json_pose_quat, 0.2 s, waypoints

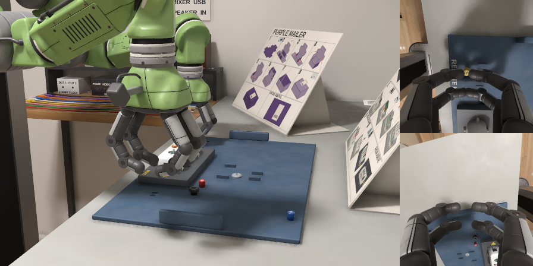R 459 -306 110, 1 0 -100, -99 17 -1, 17, tips 19 -17 131, 18 17 130, -18 17 130, -18 -17 130. L 357 184 22, 0 0 -100, 100 2 0, 6, tips 19 11 131, 18 -11 131, -18 -6 129, -18 6 129. Base. Camera 692 -898 331, -27 93 -25, 96 28 -1
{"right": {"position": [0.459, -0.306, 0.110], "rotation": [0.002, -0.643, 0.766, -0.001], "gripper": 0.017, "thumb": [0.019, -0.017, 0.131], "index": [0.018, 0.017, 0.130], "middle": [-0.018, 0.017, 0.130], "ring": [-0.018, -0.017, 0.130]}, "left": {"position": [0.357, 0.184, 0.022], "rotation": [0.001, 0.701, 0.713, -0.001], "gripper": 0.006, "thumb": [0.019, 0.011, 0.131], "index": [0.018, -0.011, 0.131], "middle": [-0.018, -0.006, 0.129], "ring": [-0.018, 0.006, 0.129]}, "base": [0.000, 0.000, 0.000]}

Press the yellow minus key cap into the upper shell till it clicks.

{"right": {"thumb": [0.019, -0.017, 0.130], "middle": [-0.018, 0.017, 0.131]}, "left": {"position": [0.358, 0.165, 0.043], "rotation": [0.000, 0.747, 0.665, -0.001], "gripper": 0.000, "thumb": [0.019, 0.004, 0.127], "index": [0.018, -0.001, 0.125], "middle": [-0.018, 0.000, 0.126], "ring": [-0.018, -0.001, 0.125]}, "base": [0.000, 0.000, 0.001]}
